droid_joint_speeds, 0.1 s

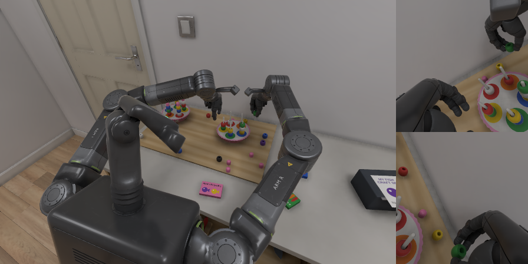R joints 121 26 -90 46 100 -64 -10, 777 -206 854, 0 0 -100, 88 48 0, 16, tips 16 32 124, 24 64 125, 6 63 125, -10 40 59, -21 40 54. L joints 129 6 -86 74 71 -89 71, 642 -47 909, 0 0 -100, -100 -7 0, 30, tips 15 -24 125, 24 -69 126, 6 -69 126, -10 -41 66, -21 -39 60. Torso joints 85. Base. Camera -41 -248 1403, 71 30 -64, 34 -94 -7

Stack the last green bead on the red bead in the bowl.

[0.20, 0.15, 0.12, 0.61, 0.08, -0.22, 0.07, 0.99, 0.000, -0.016, 0.005, 0.000, 0.010, 0.001, 0.000, 0.010, 0.003, 0.001, 0.009, -0.012, -0.003, 0.009, -0.014, 0.06, 0.67, -0.05, 1.12, 0.12, -0.01, 0.31, 0.69, 0.000, 0.000, 0.000, 0.000, 0.000, 0.000, 0.000, 0.000, 0.000, 0.000, 0.000, 0.000, 0.000, 0.000, 0.000, -0.001, 0.000, 0.000, 0.00]
